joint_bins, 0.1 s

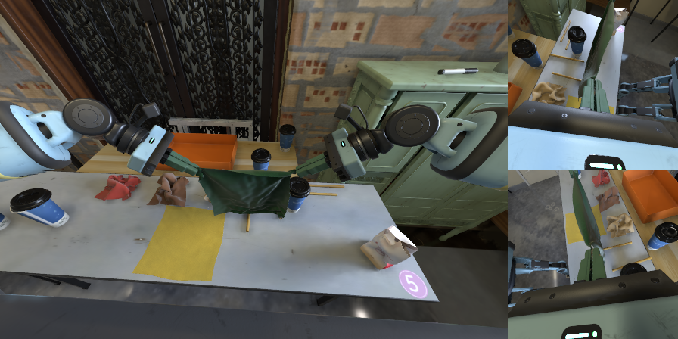R joints 111 54 -88 113 119 -49 -37, 459 -97 332, 5 76 -65, 100 -6 1, 2. L joints 111 64 -89 111 128 -56 -51, 457 177 325, 4 -76 -65, -100 -5 0, 2. Torso joints 459. Base. Head 3 45. Camera 162 4 628, 71 4 -71, 5 -100 0

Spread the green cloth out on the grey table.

132 132 123 134 133 130 122 12 128 133 129 136 129 128 126 8 127 128 128 128 128 128
